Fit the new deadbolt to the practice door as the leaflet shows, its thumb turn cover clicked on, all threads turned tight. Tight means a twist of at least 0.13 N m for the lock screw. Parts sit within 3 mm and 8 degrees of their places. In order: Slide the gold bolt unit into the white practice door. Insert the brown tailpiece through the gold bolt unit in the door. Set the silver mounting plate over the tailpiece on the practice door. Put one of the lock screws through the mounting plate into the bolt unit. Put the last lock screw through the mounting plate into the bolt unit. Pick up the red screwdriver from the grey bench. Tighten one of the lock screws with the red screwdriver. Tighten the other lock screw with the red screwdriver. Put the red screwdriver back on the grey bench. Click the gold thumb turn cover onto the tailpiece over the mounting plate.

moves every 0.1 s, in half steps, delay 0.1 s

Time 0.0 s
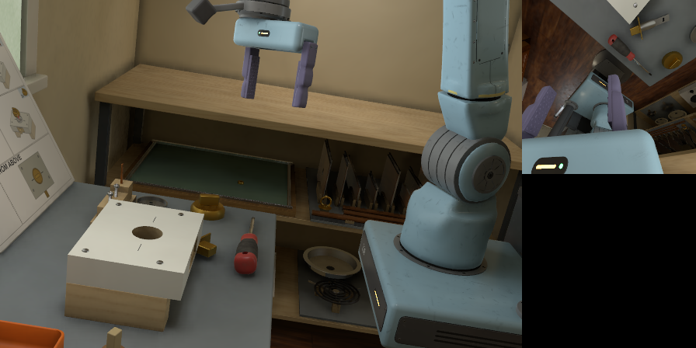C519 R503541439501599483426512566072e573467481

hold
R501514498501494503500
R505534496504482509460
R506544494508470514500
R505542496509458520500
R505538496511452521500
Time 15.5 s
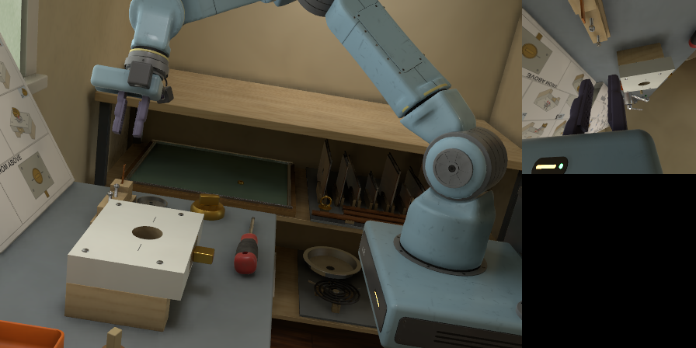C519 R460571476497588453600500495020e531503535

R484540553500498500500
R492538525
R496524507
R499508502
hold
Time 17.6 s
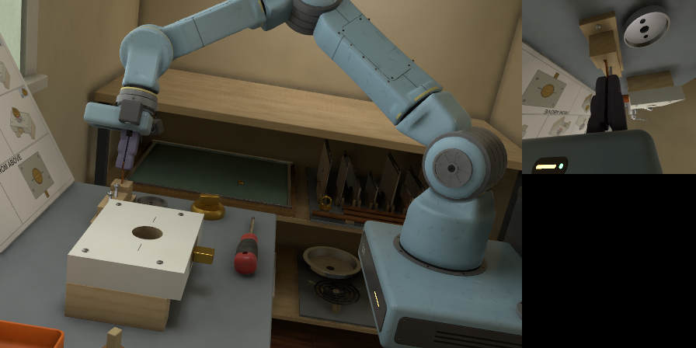C519 R457586481497588453600500495001e526512540

R502454497e511484497
R506446483
R512440465
R521444435
R528452412
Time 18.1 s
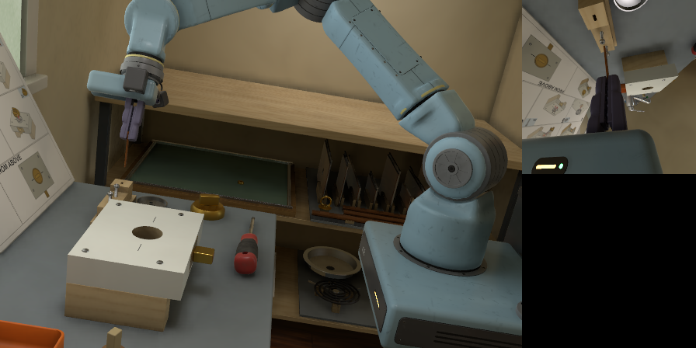C519 R459572476497588453600500495001e530506537

R530462401
R533470396
R534478394
R536482395
R534488394
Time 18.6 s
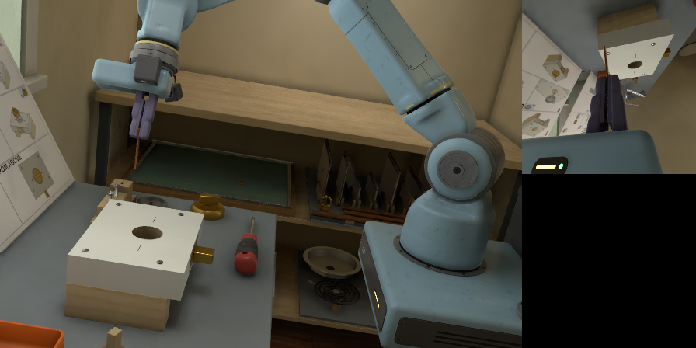C519 R468563448497589454600500495001e531496522

R534498394
R534510394e483500443
R532520405498500499500e481506446
R521536435
R510544464
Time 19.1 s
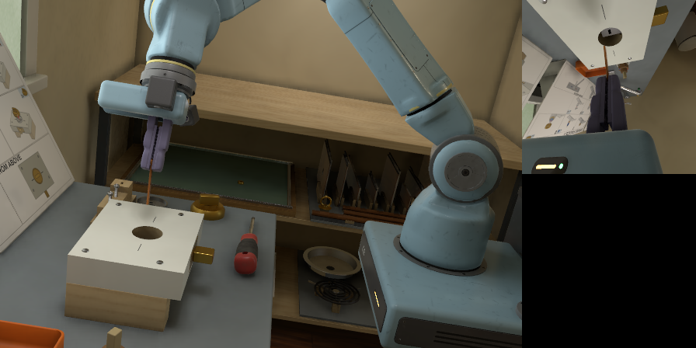C519 R477565421498588453600500495001e528494506

R503530488
hold
hold
R499500502
hold
hold
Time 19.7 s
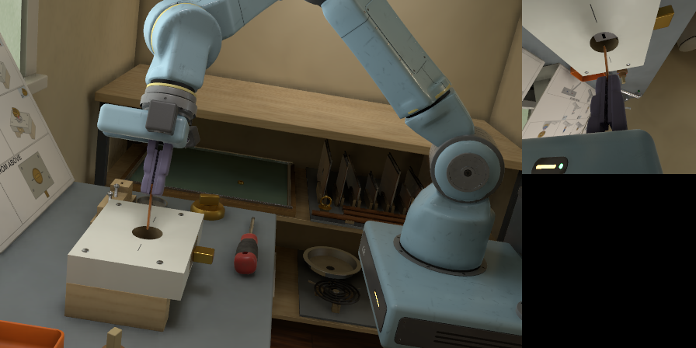C519 R478571418498588453600500495001e525496502

R501512503502500501500
R501522506
R502518504
R502510501
R499506497
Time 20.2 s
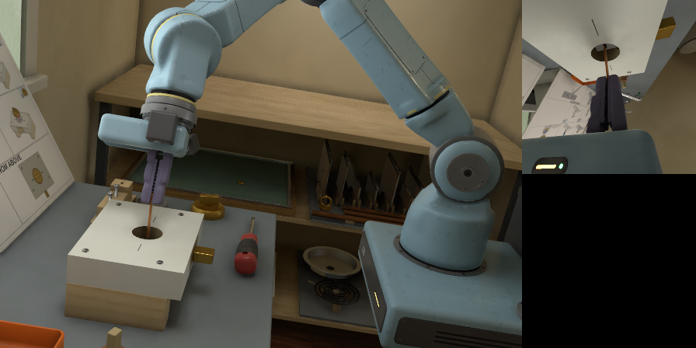C519 R478574419497589454600500495001e525497503

R499506494
R499504494
R499504494
R499504497
R500506500
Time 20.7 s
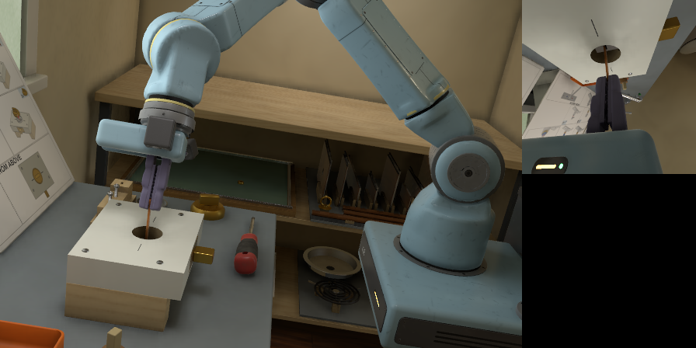C519 R478575417497589454600500495001e524498501

R501514503
R501522503
R502526501
R500526500
R500516500
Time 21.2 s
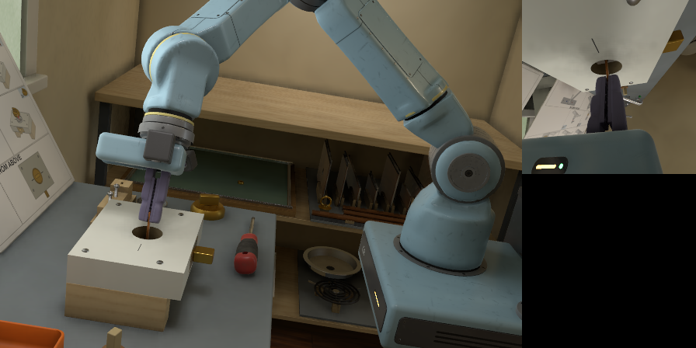C519 R478580418497589454600500495001e522499501

hold
hold
R500504500502500501511
hold
hold
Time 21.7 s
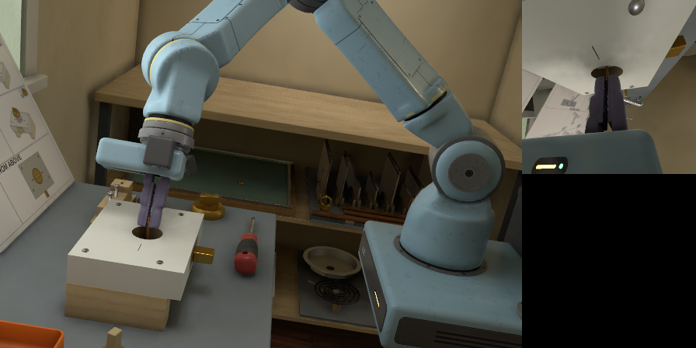C519 R478582418497589454600501495007e522500501

hold
R502498501
R504498500
R506500501
R503500499
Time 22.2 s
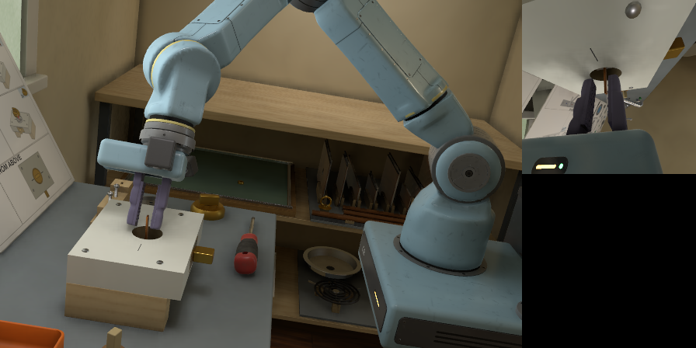C519 R478582418497589454600501495017e522500501

hold
hold
hold
R500474507
R503448518500502500540
R506432544503514499540
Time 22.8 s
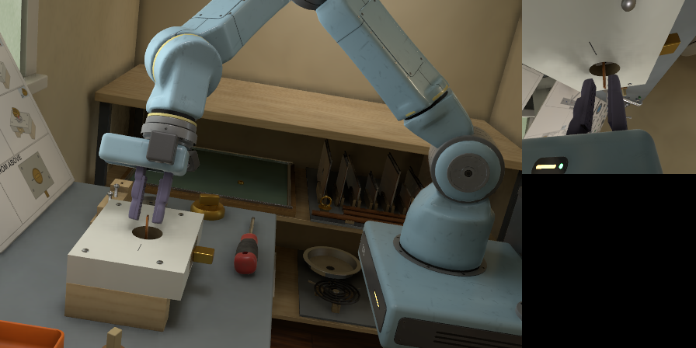C519 R479578419497589454600501495017e523499501

R506434567507528497540
R509452585508544495540
R508478594508554495500
R507500596507558500500
R504512596506560501500
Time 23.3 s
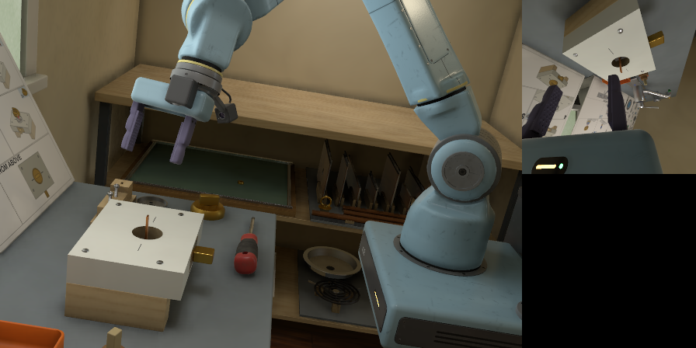C519 R481566440483591463591500459063e541483507

R504522594502558501500
R499532593500558504500
R497542589498560508500
R495548581495558509500
R489554568493550507500
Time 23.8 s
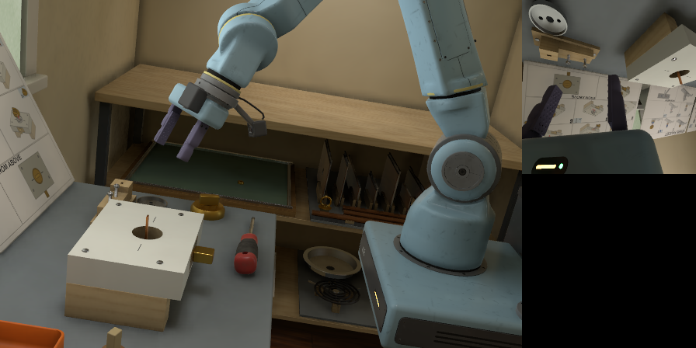C519 R481574465462590478555502416063e555474504

R485554552493540507500
R480556540496534507500
R475558525497522505500
R477552511498512503500
R487528506
